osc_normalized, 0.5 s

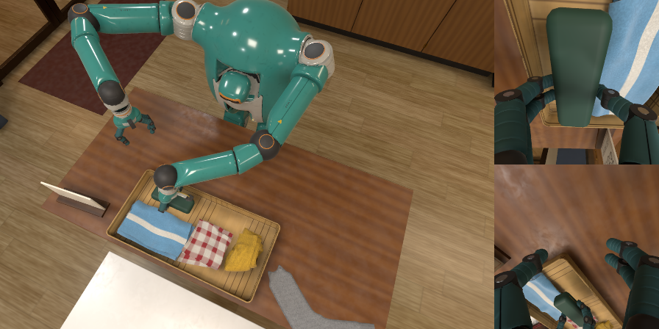R 410 -271 965, -1 0 -100, -87 49 1, 79, tips 0 -49 146, 12 48 147, -12 48 146. L 557 -67 886, 1 -19 -98, 100 1 1, 48, tips 0 32 145, 12 -33 146, -12 -33 146. Base. Camera 766 326 1878, -40 -18 -90, -41 91 0

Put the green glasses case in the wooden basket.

[0.000, 0.000, 0.000, 0.000, 0.000, 0.000, -0.27, 0.000, 0.000, 0.000, 0.000, 0.000, 0.000, 0.000, 0.000, 0.000, 0.007, 0.008, -0.296, 0.000, 0.000, 0.000, 0.48, 0.000, 0.000, 0.000, 0.000, 0.000, 0.000, 0.000, 0.000, 0.000, 0.000, 0.000, 0.000]
